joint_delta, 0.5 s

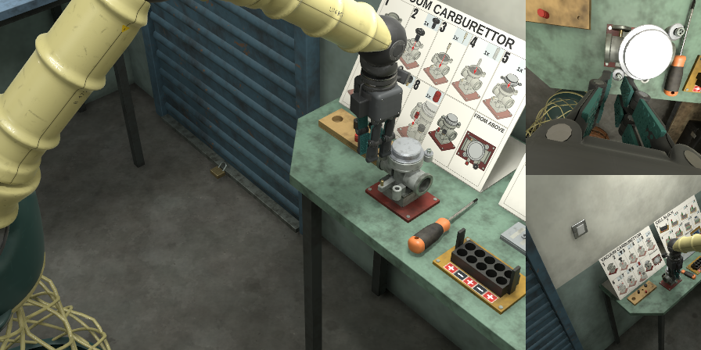R joints 142 9 8 93 -15 -51 8, 805 -234 138, 0 0 -100, 5 -100 0, 16. Torso joints 511. Camera 175 -1190 1051, 29 70 -65, 90 -42 -5

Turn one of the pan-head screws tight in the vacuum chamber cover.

R496525522497461490401500
